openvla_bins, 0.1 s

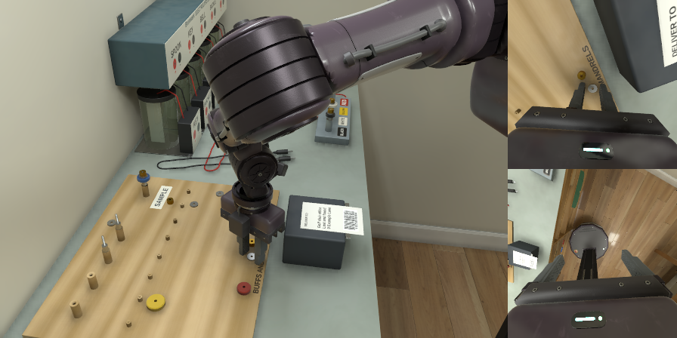R 457 -234 883, -1 82 58, 95 -17 25, 110. L -4 157 843, -1 81 58, 77 37 -52, 27. Base. Camera 635, 1 -82 -58

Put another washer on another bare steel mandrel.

128 128 128 128 128 128 255 128 128 128 128 128 128 0 128 128 128
